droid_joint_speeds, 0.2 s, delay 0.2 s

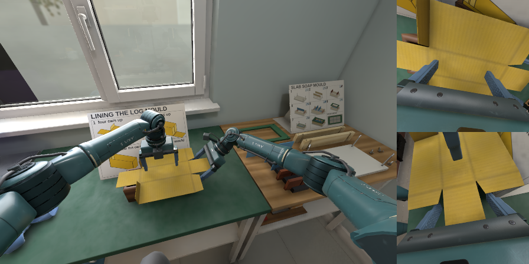R joints 56 34 -67 63 -71 64 -78, 550 -127 890, 1 71 -70, 100 -2 0, 104. L joints 73 5 -78 55 -110 89 48, 561 23 936, 0 1 -100, 0 -100 -1, 110. Torso joints 468. Base. Camera 115 -22 1411, 78 -19 -59, -24 -97 0

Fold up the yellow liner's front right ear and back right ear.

[0.00, 0.01, 0.00, 0.03, -0.01, -0.01, 0.02, 0.05, 0.01, -0.01, 0.00, -0.04, 0.01, 0.01, -0.01, 0.00, 0.000, 0.000, 0.000, 0.00]
